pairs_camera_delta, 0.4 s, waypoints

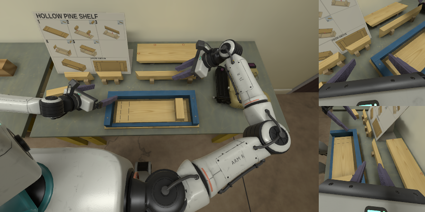R 84 -158 707, -62 12 77, 32 -86 39, 45. L -277 -68 731, 32 -28 90, 88 43 -18, 128. Base. Camera 738, 1 -41 -91

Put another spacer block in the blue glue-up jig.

R: position x=+1 y=+0 z=+0 | L: position x=-151 y=-19 z=+20 rotation rx=+0.2 ry=-9.6 rz=-21.5 | base forward=+0 left=+0 turn_left=+0.0
